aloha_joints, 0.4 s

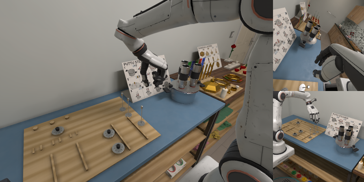R joints -6 8 100 -69 106 88, 540 -93 255, 5 -3 -100, -32 -95 1, 27, tips 22 42 177, 34 90 178, 9 91 178, -14 57 94, -30 55 84. Torso joints 527. Base. Camera 79 341 571, 70 -51 -50, -58 -82 2
[-0.098, 0.141, 1.743, -1.201, 1.849, 1.543, 0.20, 0.022, 0.042, 0.177, 0.034, 0.090, 0.178, 0.009, 0.091, 0.178, -0.014, 0.057, 0.094, -0.030, 0.055, 0.084, 0.527, 0.000, 0.000, 0.000]

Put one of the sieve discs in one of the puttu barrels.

[-0.213, 0.196, 1.800, -1.129, 1.801, 1.640, 0.20, 0.022, 0.042, 0.176, 0.034, 0.091, 0.178, 0.009, 0.090, 0.177, -0.014, 0.057, 0.093, -0.030, 0.055, 0.084, 0.527, 0.000, 0.000, 0.000]
